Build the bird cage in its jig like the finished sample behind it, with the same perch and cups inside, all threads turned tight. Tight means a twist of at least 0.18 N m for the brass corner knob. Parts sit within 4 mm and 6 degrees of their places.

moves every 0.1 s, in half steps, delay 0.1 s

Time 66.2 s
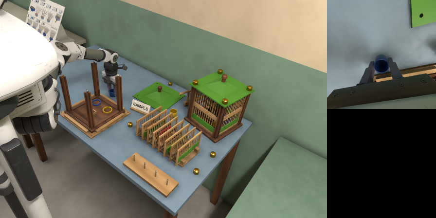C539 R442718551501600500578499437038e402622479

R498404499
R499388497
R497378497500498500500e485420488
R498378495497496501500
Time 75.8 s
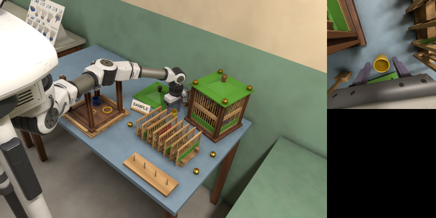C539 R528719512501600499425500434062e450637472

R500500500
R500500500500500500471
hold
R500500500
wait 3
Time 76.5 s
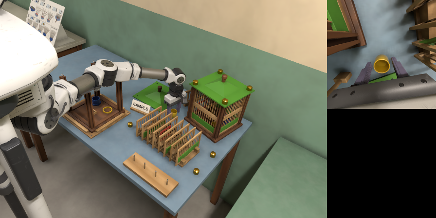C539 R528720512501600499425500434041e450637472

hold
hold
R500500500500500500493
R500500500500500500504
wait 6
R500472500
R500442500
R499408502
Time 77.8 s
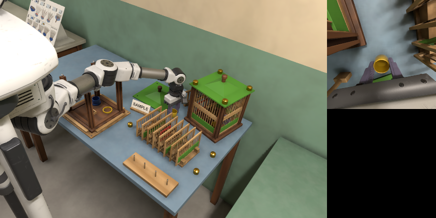C539 R528716512501600500425500434038e449634473

R498394499
R496384499
R489386500
R461398501499498502500
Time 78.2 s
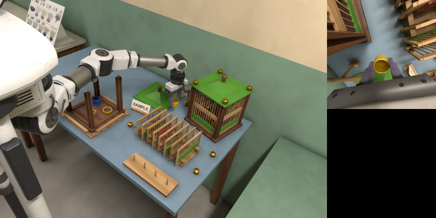C539 R528695512501600500425501434038e445622475

R435414497500494500500
R412430497500490500500
R401438497498488499500
R399442496497488501500
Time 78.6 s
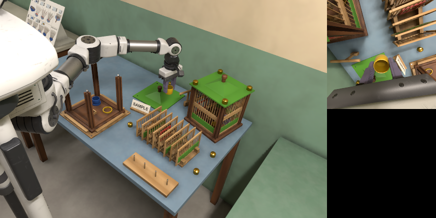C539 R514678512501600500428501431038e427612479

R396442498499488502500
R399440496499488502500
R396440498500488500500
R399442496498488499500
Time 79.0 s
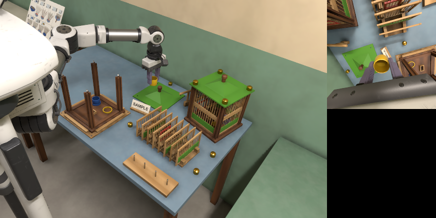C539 R494667511501600500434501425038e407604477

R399442496498488499500
R399442496497486501500
R399440496499486502500
R399440496499488502500
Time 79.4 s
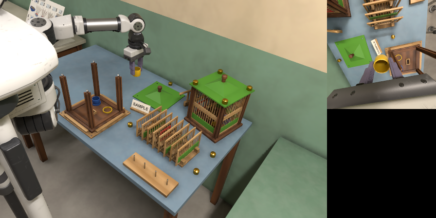C539 R474655511501600500441500420038e389597472

R398440498500488500500
R398442498500488500500
R401450497499488502500
R414494496499490502500
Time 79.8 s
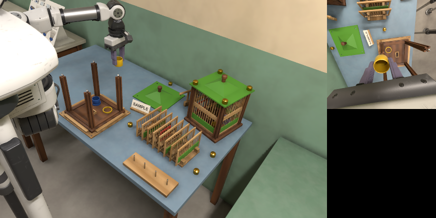C539 R454643510501600500447501415038e374591463

R432546498498492499500
R460592500498496499500
R485610501
R498618499
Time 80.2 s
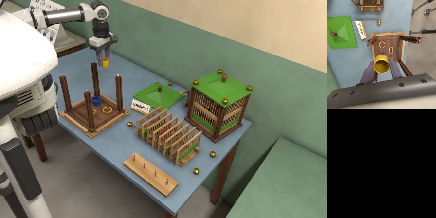C539 R442653510501600499451500413038e366598460

R500618500
R500616500
R500616500
R502612501
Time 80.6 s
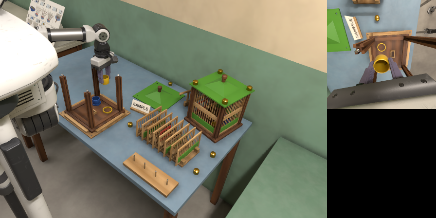C539 R442676510501600499451500413038e365609462

R500606500e503560510
R500596500
R500588500
R500568500
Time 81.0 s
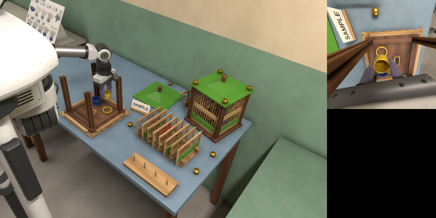C539 R442697510501600499451500413038e366620464

R500548500
R500524500
hold
hold
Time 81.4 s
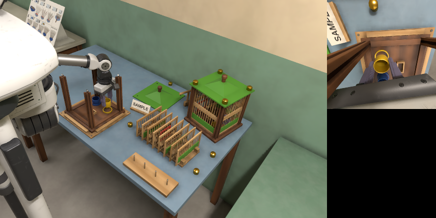C539 R442706510501600500451500413038e366624465

hold
R500512500
R500526500
R500530500
R500522500
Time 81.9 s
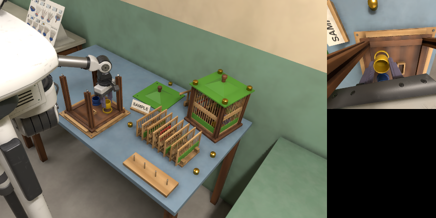C539 R442709510501600500451500413038e367625465

R500514500
R500512500
R500510500
R500510500
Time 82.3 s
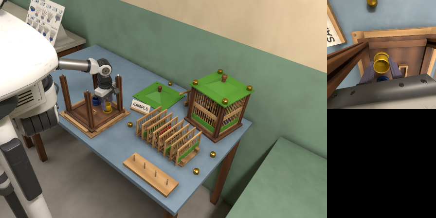C539 R442712510501600500451500413038e367627465

R500510500
R500510500
hold
hold
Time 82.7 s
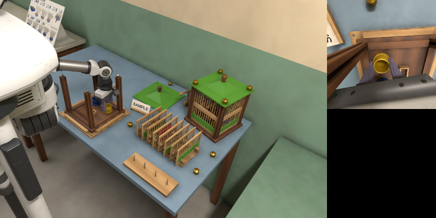C539 R442714510501600500451500413038e367628465

R500502500500500500515
hold
hold
hold
hold
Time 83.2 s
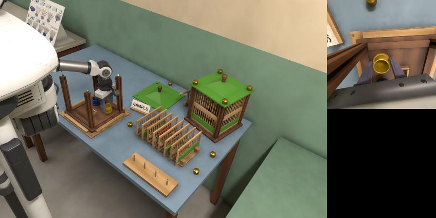C539 R442714510501600500451500413053e367628465

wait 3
R500476500
R500448500
R499418502
R500404500
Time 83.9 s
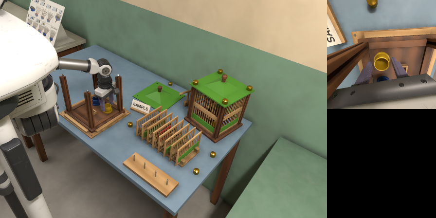C539 R442708510501600500451500413053e366623465

R500398500
R500402500e491452490
R500418500e493462491
R500436500e498474495
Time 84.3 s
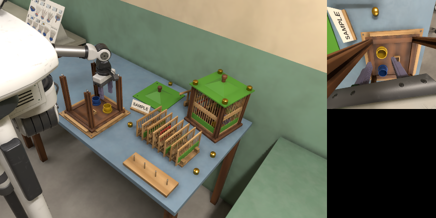C539 R442688510501600500451501413053e365613463

R500464500
R500486500
hold
hold
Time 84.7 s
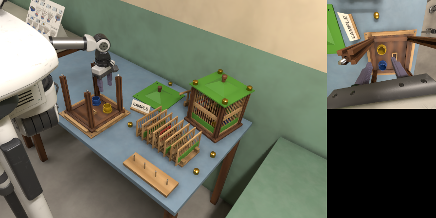C539 R442681510501600500451500413053e365611463

hold
B501500500
B508503500
B522508500
B538513500
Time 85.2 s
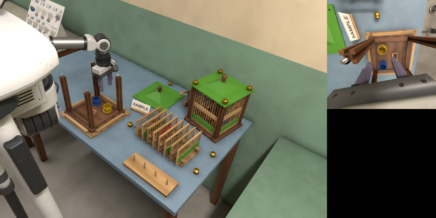C539 R443681512501600500451501413053e366611466

B550517500
B555518499
B552517499
B542514500
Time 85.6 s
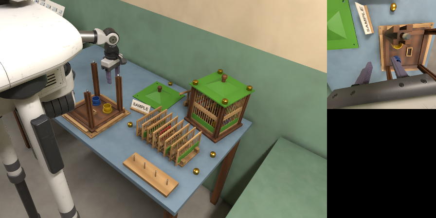C539 R451682533501600500451500413053e374611486

B527509500
hold
hold
hold
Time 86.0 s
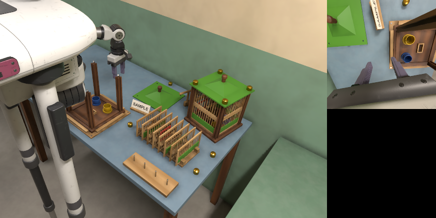C539 R454682540501600500451500413053e376611493

hold
hold
hold
hold
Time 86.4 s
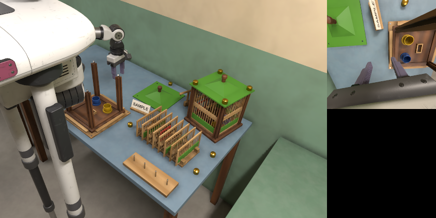C539 R453682540501600500451500413053e376611492

R526500499500498500482
R556504499500494500500
R586506498500484500500
R601506499500474500500
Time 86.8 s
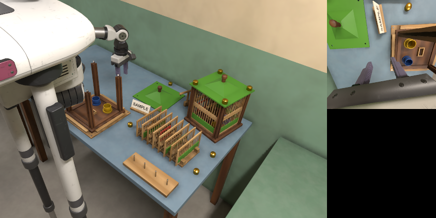C539 R463682540501600500455500410037e383612497

R611504499500464500500
R616506498500460500500
R616506498500458500500
R614506498500458500500
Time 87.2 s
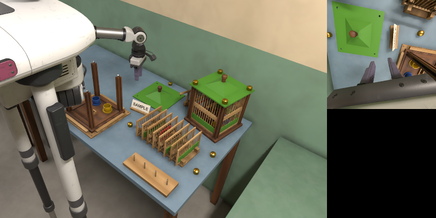C539 R485683539501600499480499402035e402612505

R614506498501458498500
R614506498503458499500
R613506499502458501500
R613506499500458500500
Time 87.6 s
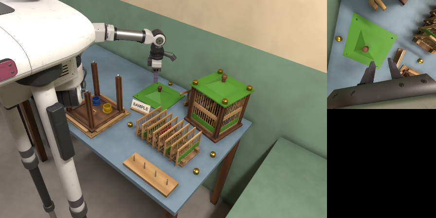C539 R508684539500600500509500400035e423614509

R613506499501458498500
R612506497501458498500
R612506497502458501500
R611508499500460500500
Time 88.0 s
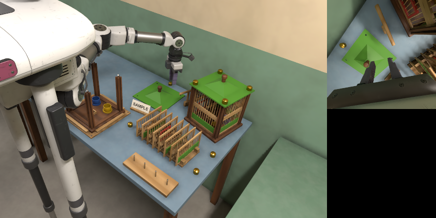C539 R530686538500600499538499407035e446616508

R601514499500470500500
R585520500501478498500
R558524500503488499500
R532526501
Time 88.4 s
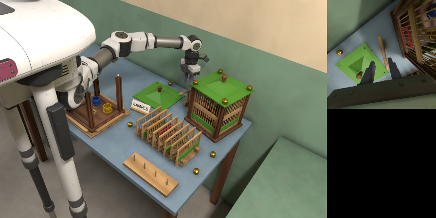C539 R548689538500600499553499415035e465621502

R512518502
hold
hold
hold
R493520495
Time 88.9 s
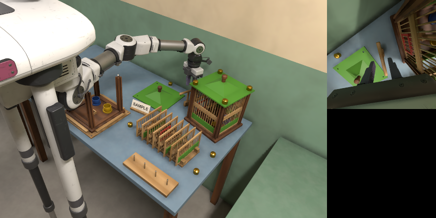C539 R549692538500600500553500415035e467622501

R490540492
R490556492
R497554497
R499548497
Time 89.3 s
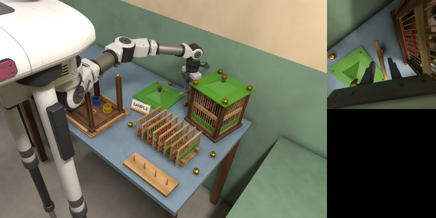C539 R548701537500600500553500415035e465626502

R500536500
R500520500
hold
hold
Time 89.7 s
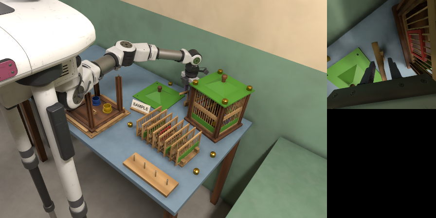C539 R548706536500600500553499415035e466629501

R500498500500500500464
hold
hold
hold
hold
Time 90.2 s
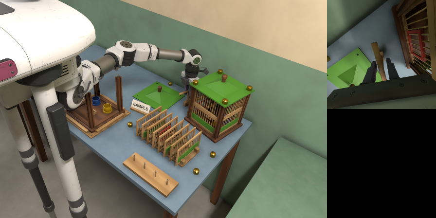C539 R548706536500600500553499415013e466629501

hold
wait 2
R500472500
R500440500
R496406500500502500500
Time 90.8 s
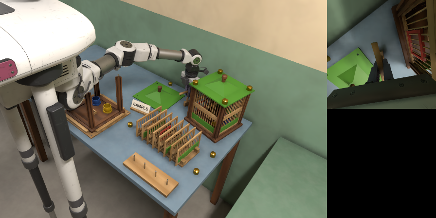C539 R548703536501600500553500415011e465626502

R490392498499504502500
R481384495499510504500
R469384491497514503500
R455388490496520505500
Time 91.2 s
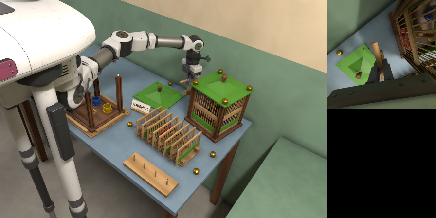C539 R545681536499600500549500413011e460614503

R441396487495522507500
R430404482495526507500
R420412479495526507500
R412420478495526507500
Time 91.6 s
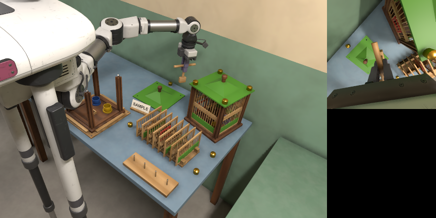C539 R533661533496600498535499406011e448602505

R405428475495526507500
R398438475493526506500
R395444474493526506500
R391452472493526506500
